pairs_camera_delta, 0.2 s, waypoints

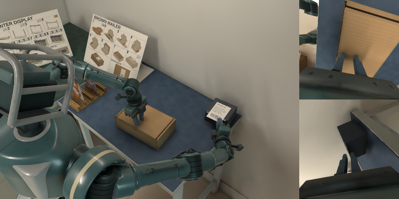R 326 107 1383, 8 -57 82, -12 81 58, 11. L -50 101 1395, 13 74 67, 59 -60 55, 28. Base. Camera 1158, -4 -70 -72

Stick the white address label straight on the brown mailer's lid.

R: position x=+0 y=-5 z=+2 rotation rx=+0.0 ry=+0.1 rz=+0.1 | L: position x=+1 y=+5 z=+5 rotation rx=+0.0 ry=+0.1 rz=-0.1 | base forward=+0 left=+0 turn_left=+0.0
